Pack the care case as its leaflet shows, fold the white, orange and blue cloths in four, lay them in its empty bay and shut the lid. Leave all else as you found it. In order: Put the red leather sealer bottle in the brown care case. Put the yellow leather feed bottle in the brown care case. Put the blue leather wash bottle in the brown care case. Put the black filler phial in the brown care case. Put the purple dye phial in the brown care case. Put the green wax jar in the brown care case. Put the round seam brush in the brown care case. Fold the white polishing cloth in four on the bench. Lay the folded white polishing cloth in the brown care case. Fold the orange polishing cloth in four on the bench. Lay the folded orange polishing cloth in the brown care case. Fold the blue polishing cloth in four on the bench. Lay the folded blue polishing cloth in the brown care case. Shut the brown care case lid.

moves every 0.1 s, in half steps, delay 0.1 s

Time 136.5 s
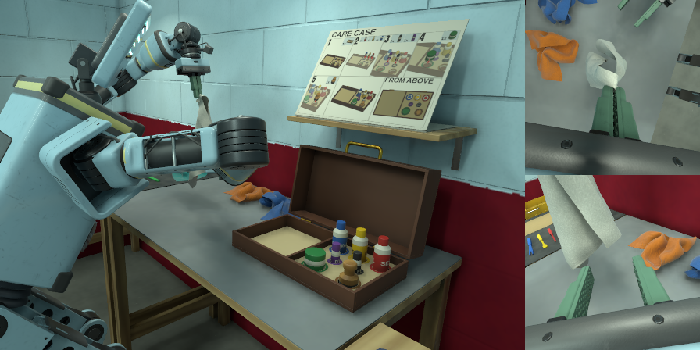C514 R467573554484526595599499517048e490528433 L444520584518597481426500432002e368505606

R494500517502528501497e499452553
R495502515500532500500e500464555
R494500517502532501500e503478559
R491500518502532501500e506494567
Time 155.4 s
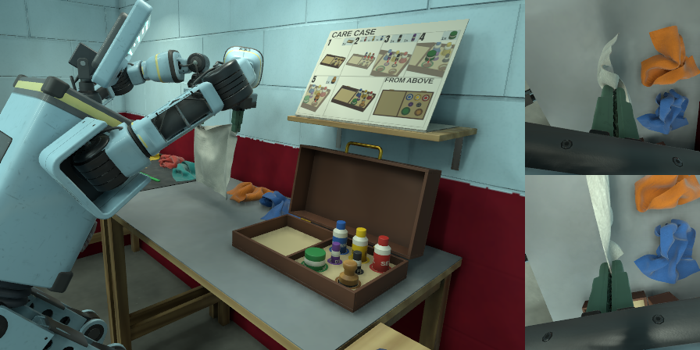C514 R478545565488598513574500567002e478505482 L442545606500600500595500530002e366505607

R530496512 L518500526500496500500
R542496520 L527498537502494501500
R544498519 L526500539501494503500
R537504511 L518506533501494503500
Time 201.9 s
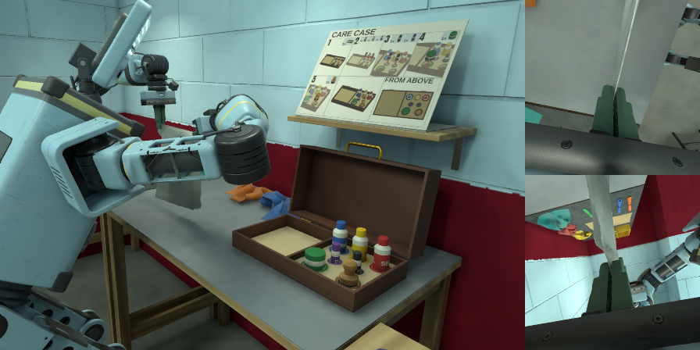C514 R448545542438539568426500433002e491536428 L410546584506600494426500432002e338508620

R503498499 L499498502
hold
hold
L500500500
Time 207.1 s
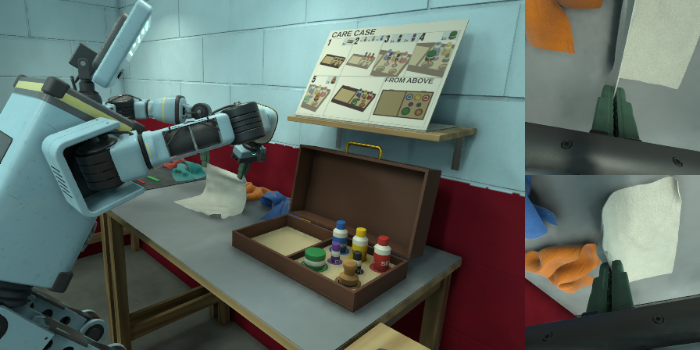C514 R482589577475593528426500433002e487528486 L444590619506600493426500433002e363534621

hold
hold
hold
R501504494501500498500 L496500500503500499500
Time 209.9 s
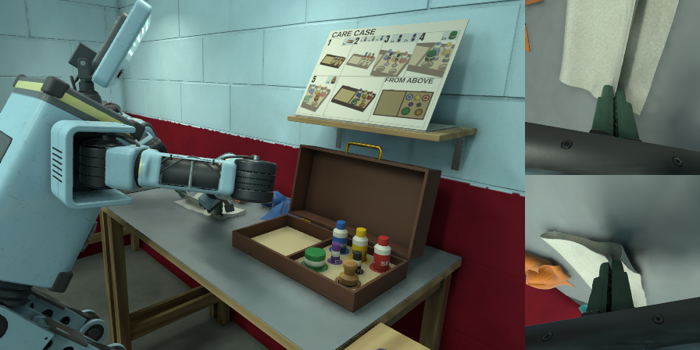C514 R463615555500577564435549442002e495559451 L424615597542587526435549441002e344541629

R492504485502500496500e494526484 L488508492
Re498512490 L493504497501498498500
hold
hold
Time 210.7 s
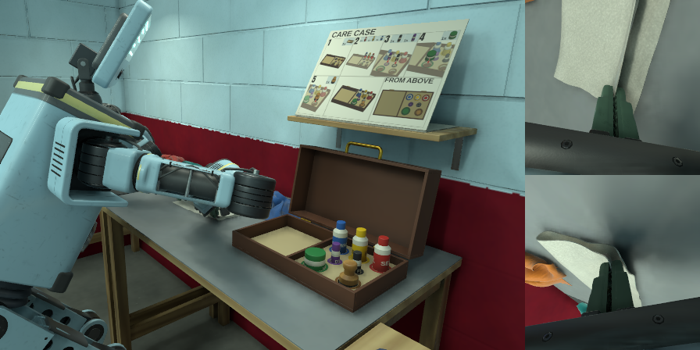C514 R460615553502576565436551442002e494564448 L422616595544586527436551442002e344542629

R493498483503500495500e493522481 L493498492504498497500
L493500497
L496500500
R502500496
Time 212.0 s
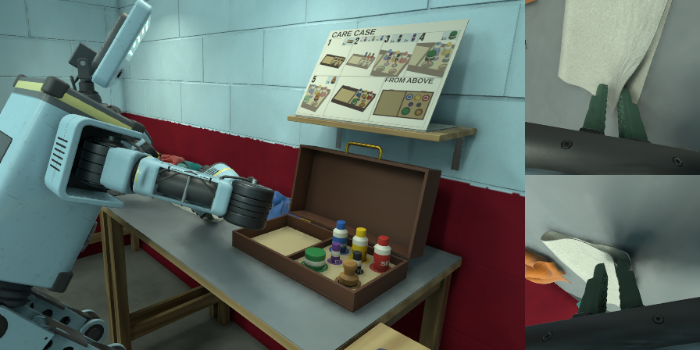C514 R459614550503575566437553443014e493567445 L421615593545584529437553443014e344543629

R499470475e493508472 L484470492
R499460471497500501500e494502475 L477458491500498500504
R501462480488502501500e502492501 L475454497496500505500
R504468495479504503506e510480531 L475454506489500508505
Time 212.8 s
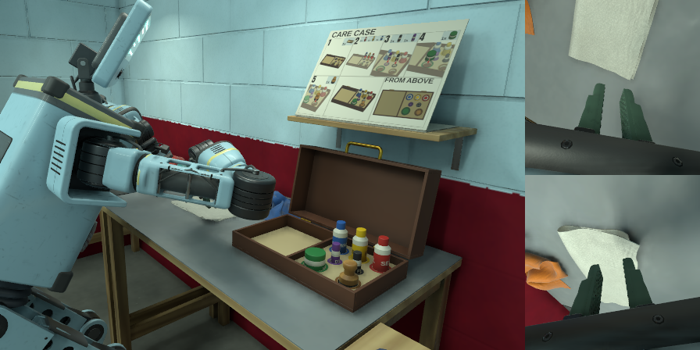C514 R460601547504588547433537436026e495561453 L411597596536592517432538438020e329532629

R504474511473504505500 L475456524482500514500
R503474512474504503504 L475458524484502515500
R503474512474504503500 L476458522485502513500
R504472511472506502503 L476456522484500515504
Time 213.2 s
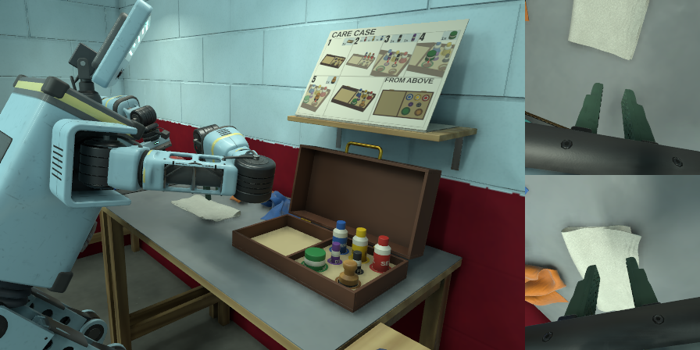C514 R461595549502596529430522432033e495555466 L406588601527596506428524434024e320530628

R504472511472506502500 L475454524482500514500e478486494
R504472511474504503503 L475456524482500514500
R504472511476504504500 L476458522485500513500
R502474510477504502500 L477460520485502513500
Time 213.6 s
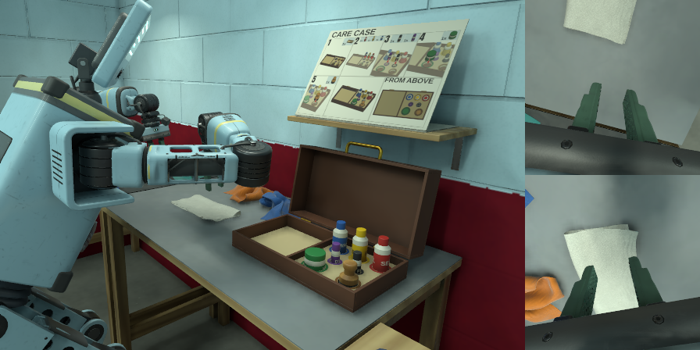C514 R462589551501600509427507432039e493549477 L401578606517598493427508432028e316527627

R501480507481504502500e490470535 L484470515489502510500
R503488504488502501500e494472517 L491482509493500506503
L496490503
hold
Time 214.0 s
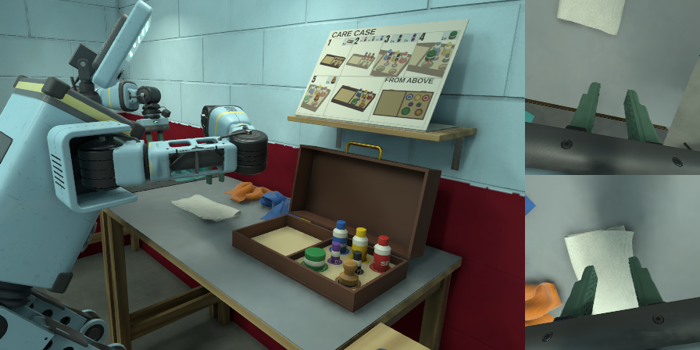C514 R462586552500600500426500433039e491544482 L398573608512598487426500433031e315527627

L500502500
R499500502
hold
hold
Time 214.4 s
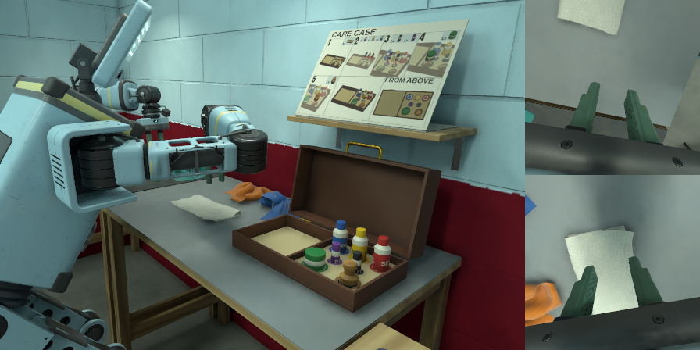C514 R462586553500600500426500433039e491544482 L398573608512598487426500433031e315527627

hold
R499500502500496500500 L500502500498500499500
R497502505500490500500 L500504500495500496500
R495506511500482500500 L500508500493498492500
R492506516500474500500 L498512499490496489500
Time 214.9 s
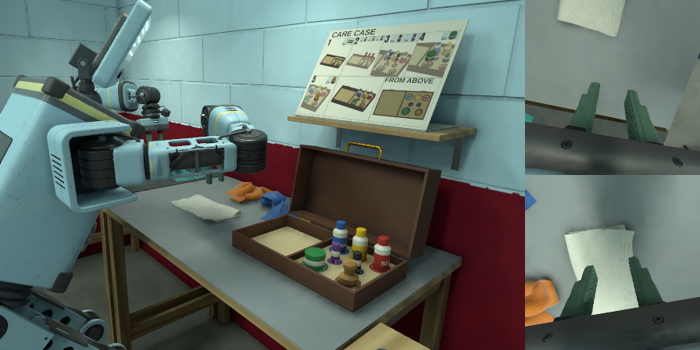C514 R461587554500600500431500427039e491545483 L398574608515598484426501432031e314528627

R491508520500468500500 L500514500487496485500
R491508520500466500500 L500514500485496484500
R491508520500466500500 L501514498487496485500
R491506520500466500500 L501514498487496485500
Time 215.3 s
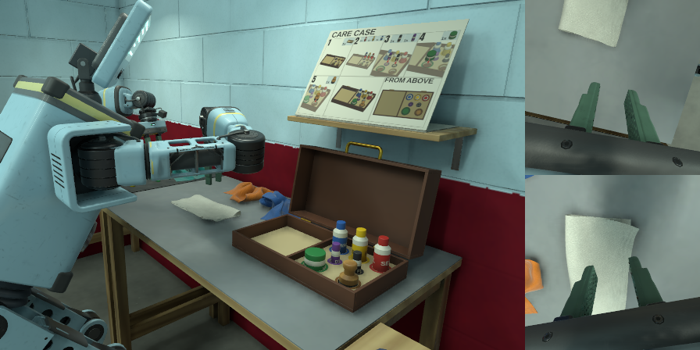C514 R459588558500600500451500413039e489546488 L398577608526593476429502430031e307534627

R491508520500468500500 L501512498487496485500
R491508518500468500500 L498512499487496485500
R491508518500468500500 L498514499487498485500
R491506520503466499500 L500514500485498484500
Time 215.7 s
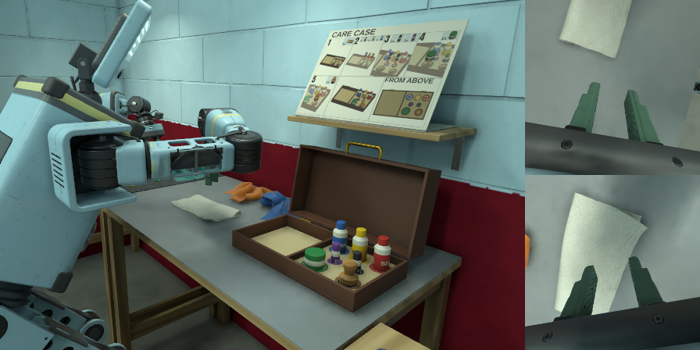C514 R457590562500600499474499403039e487547492 L398580607537587468431503428031e301539626

R491506520503466499500 L500512500486496487500
R491508518500468500500 L500512500486496487500
R491508518500468500500 L501514498487496485500
R491508520500466500500 L500514500485496484500
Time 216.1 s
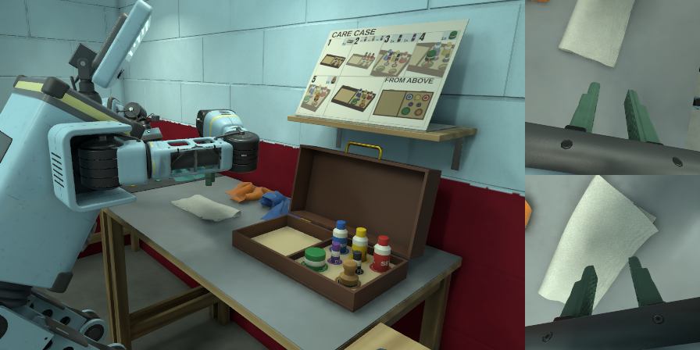C514 R455591566500600500499500400039e485547496 L399583607548579461433503425031e295543624

R491508520500468500500 L498512499487496485500
R491508520500468500500 L498512499487496485500
R491508520500466500500 L498512499487496485500
R491506520500466500500 L500512500487496485500
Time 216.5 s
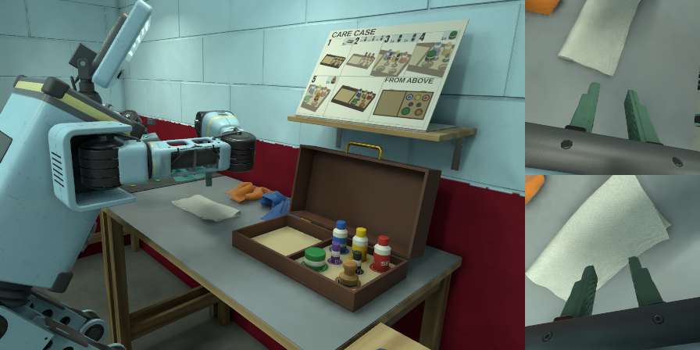C514 R453593570500600500524500403039e483548500 L398586607557569455436503423031e290546622

R491506520500468500500 L500512500487498485500
R491508520500468500500 L500510500487498485500
R491508518503468499500 L499510502487496485500
R491508520503466499500 L497512501485496484500
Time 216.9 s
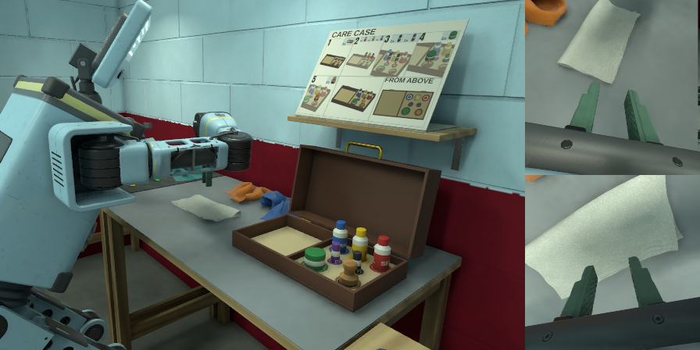C514 R451595575500600500547500412039e480549503 L398588607566557450438502421031e287549620

R491508520500466500500 L498512499485496484500
R491514518500468500500 L499512502487496485500
R494532513500478500500 L499512502486496487500
R497548507500488500500 L500510500488498488500
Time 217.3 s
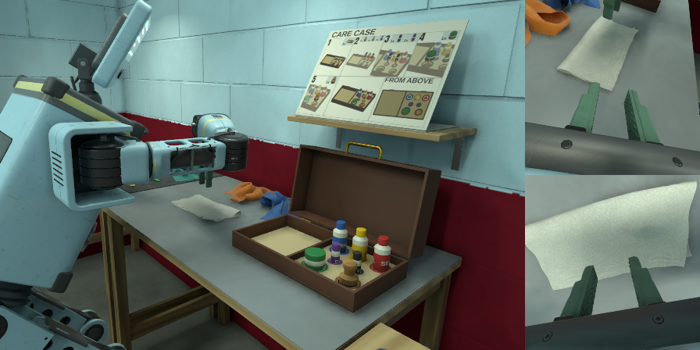C514 R449599578500600500565500424039e478551507 L398591607573544447441501419031e284551619

R498548504500494500500 L500506500492498489500
R499534502 L500504500494498493500
R500518500
hold
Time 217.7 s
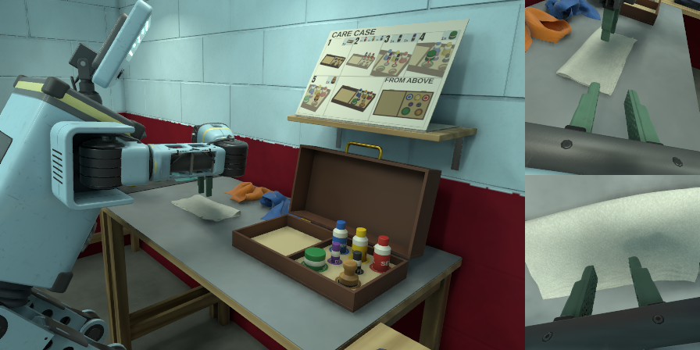C514 R449606579500600500567500426039e478555507 L398592607576537446442500419031e284552619

hold
hold
R500504500
R501510503
R500520504
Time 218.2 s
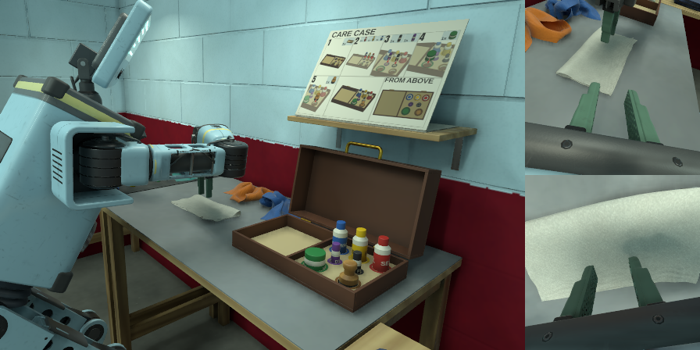C514 R449607579500600500567500426039e477555507 L398592607576537446442500419031e284552619

R500528504
R502532505
R502532505
R500532504
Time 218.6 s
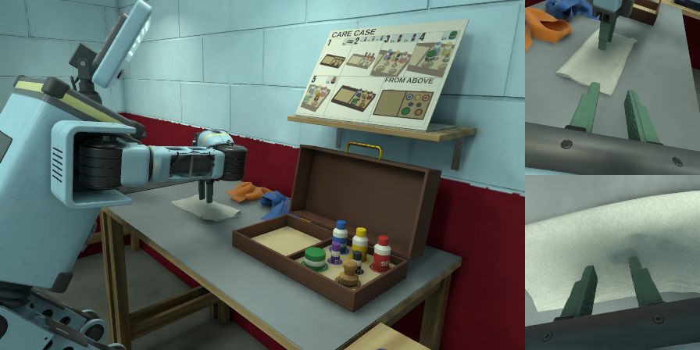C514 R449614580500600500567500426039e477558507 L398592607576537446442500419031e284552619

R499532502
R500524500
R502514501
hold
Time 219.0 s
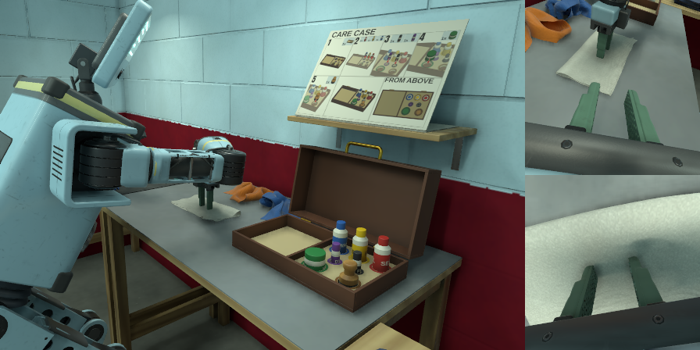C514 R449619580500600500567500426039e476561508 L398592607576537446442500419031e284552619

R500502500
hold
hold
R500502500500500500495
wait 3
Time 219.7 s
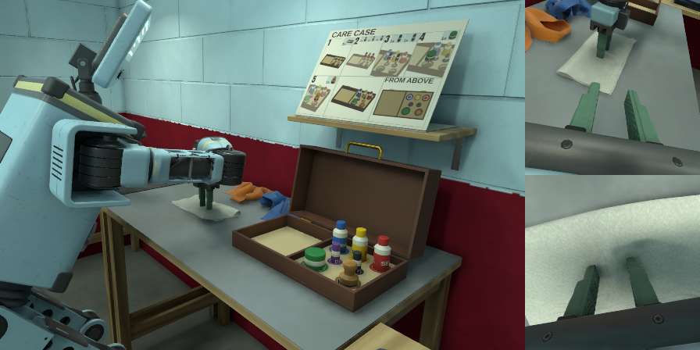C514 R449619580500600500567500426034e476561508 L398592607576537446442500419031e284552619

R500502500500500500495
hold
hold
hold
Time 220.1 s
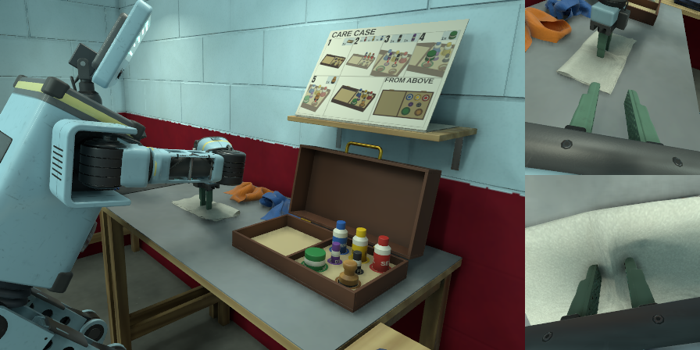C514 R449619580500600500567500426029e476561508 L398592607576537446442500419031e284552619

R500502500500500500495
hold
hold
hold
R500502500500500500495
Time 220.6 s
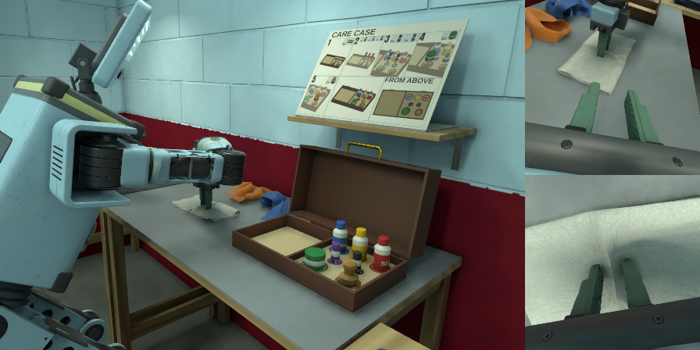C514 R449619580501600500567500426024e476561508 L398592607576537446442500419031e284552619

hold
hold
hold
R500502500500500500494
hold
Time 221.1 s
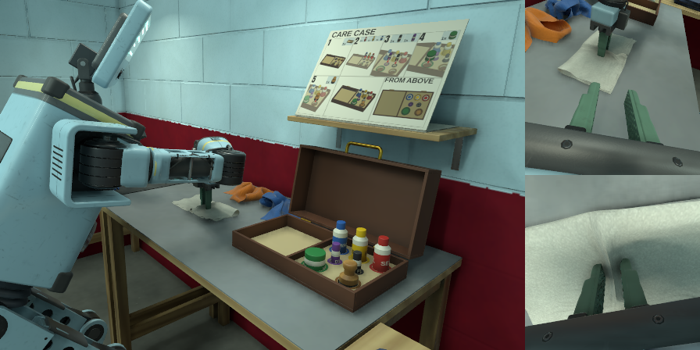C514 R449619580501600500567500426014e476561508 L398592607576537446442500419031e284552619

hold
hold
R500502500499500502496
hold
hold
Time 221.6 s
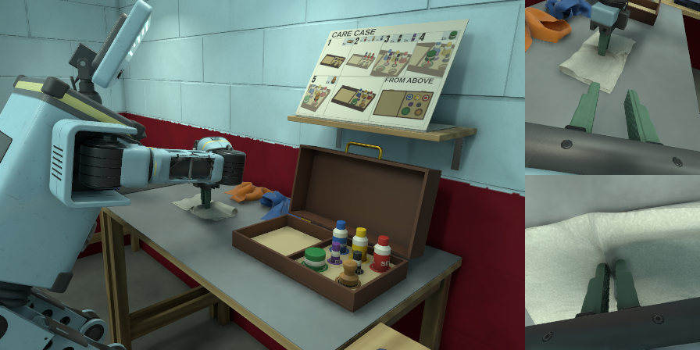C514 R449619580500600500567500426010e476561508 L398592607576537446442500419031e284552619

hold
R500502500500502500497
hold
R500502500500500500504
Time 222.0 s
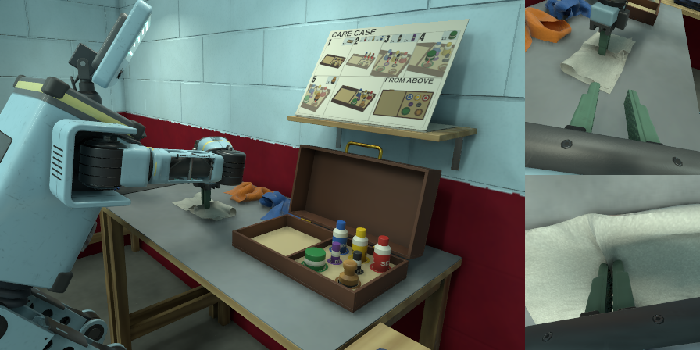C514 R449619580500600500567500426004e476561508 L398592607576537446442500419031e284552619

hold
R500502500500500500497
hold
hold
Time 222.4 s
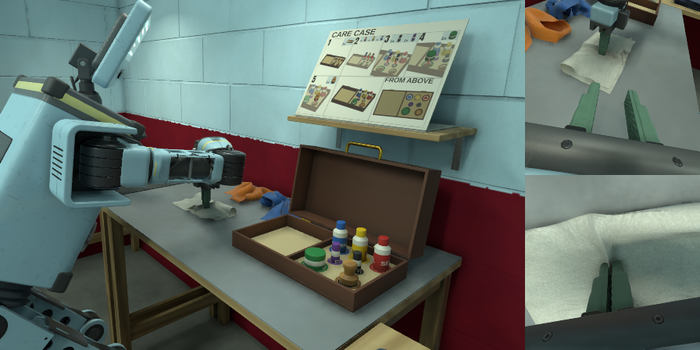C514 R449619580500600500567500426002e476561508 L398592607576537446442500419031e284552619

hold
R500502500500500500497
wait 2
R501502498500500500510
R502502496e504492495
R504502495
R505502494500500500505
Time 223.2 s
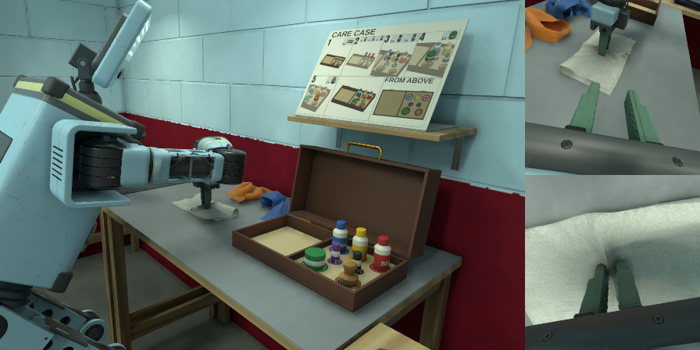C514 R450619580500600500567500426012e476560507 L398591607576537446442500419031e284552619

R504502495
R504502495500500500505
R504502495
R503502495500500500505
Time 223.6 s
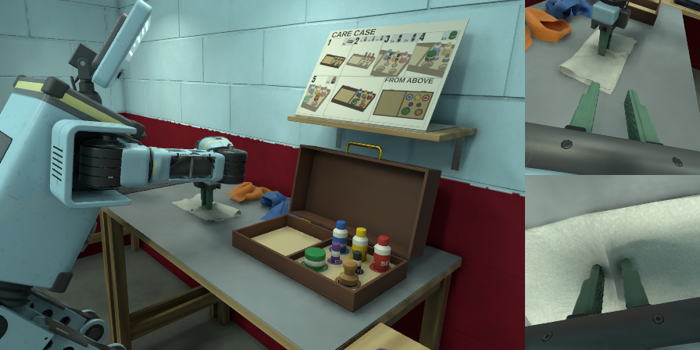C514 R451619579500600500567500426022e477560506 L398592607576537446442500419031e284552619

R503502495
R504502495500500500506
R504502495
R504502495
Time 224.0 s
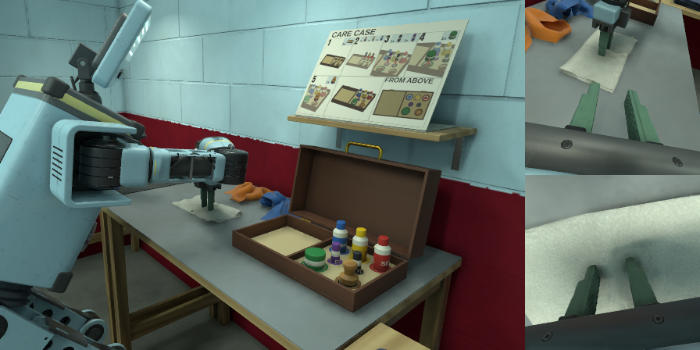C514 R451619578500600500567500426032e478560505 L398592607576537446442500419031e284552619

hold
hold
hold
R501492498
R500480500
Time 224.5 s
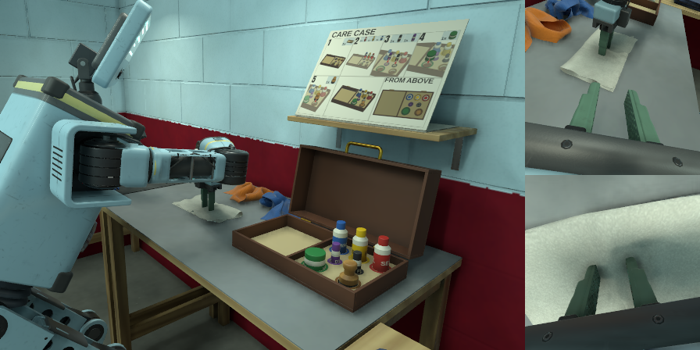C514 R452618578500600500567500426033e478560505 L398592607576537446442500419031e284552619

R496462503
R492450507
R482452516
R470464526500500500503
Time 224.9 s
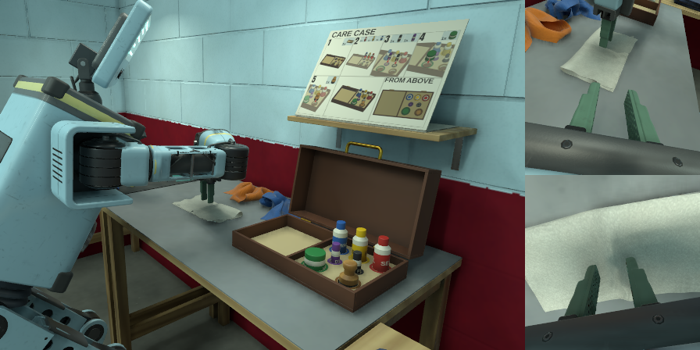C514 R450609579500600500567500426033e477555507 L398591607576537446442500419031e284552619

R460476537
R455484543
R450486545
R453488542
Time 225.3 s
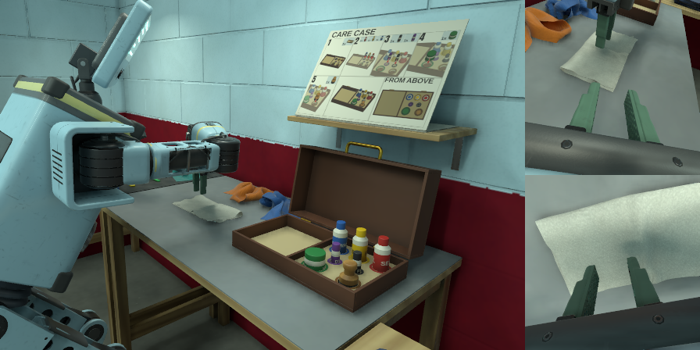C514 R440605588500600500567500426036e469553516 L398592607576537446442500419031e284552619

R467490531
R480494519
R492498507
hold
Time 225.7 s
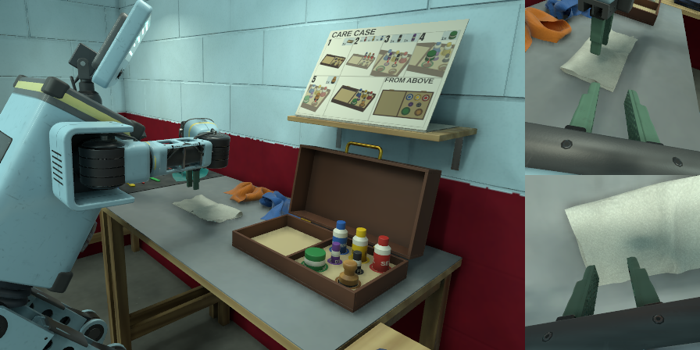C514 R435604592500600500567500426036e464552520 L398592607576537446442500419031e284552619

R500500500
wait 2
R496504503
R492510507498500499503
R487522514496500498500
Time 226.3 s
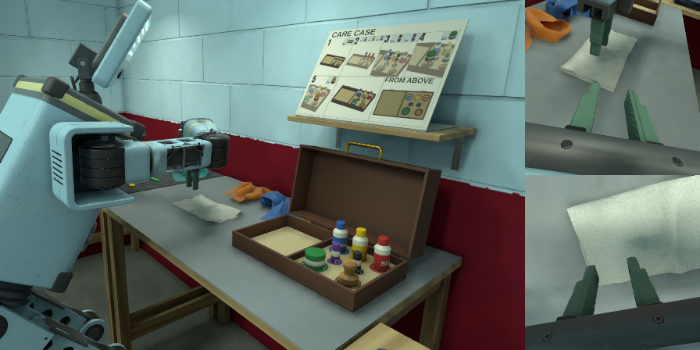C514 R434605593500600500567500426039e463552521 L398592607576537446442500419031e284552619

R482530520497500496500
R477534520497500496500
R481536517497500496500
R488540512
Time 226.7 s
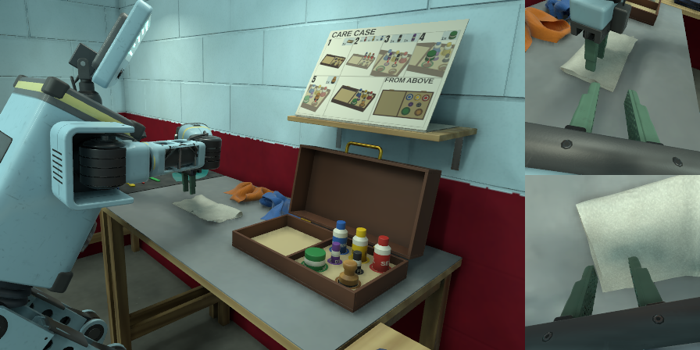C514 R430611597503600497567496426039e456555526 L398592607576537446442500419031e284552619

R495542506
R496534503500500500500
R499520502
R500508500
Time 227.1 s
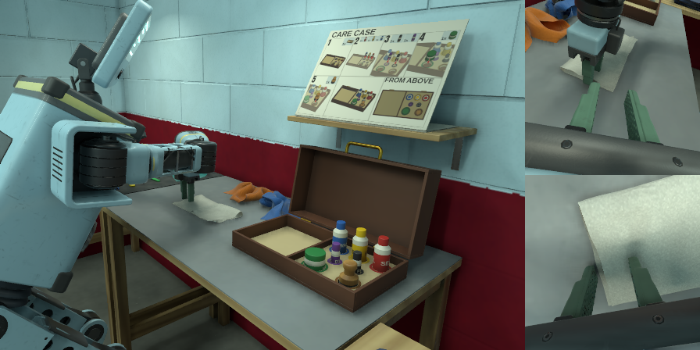C514 R429618598503600497567496426039e453558527 L398592607576537446442500419031e284552619

hold
hold
R501500498500500500497
R502500496498500499494
R504500497
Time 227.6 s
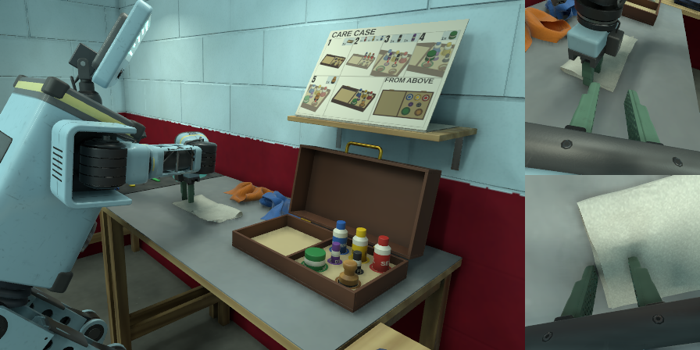C514 R429619598503600497567496426033e454559527 L398592607576537446442500419031e284552619

R504500497498500499495
R504500495
R504500495498500499496
hold
